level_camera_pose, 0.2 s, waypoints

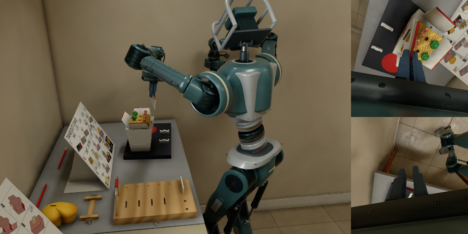R 208 545 1859, 0 100 0, 60 0 -80, 14. L -127 532 1578, -13 99 -8, -93 -15 -34, 3. Base. Camera 836, -1 38 92, 100 2 0
R552636715500600500560500420014 L468633644487599492407485466003 B500500500

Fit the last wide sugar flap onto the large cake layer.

R552636715501600500560499420014 L468641642468593481409464479006
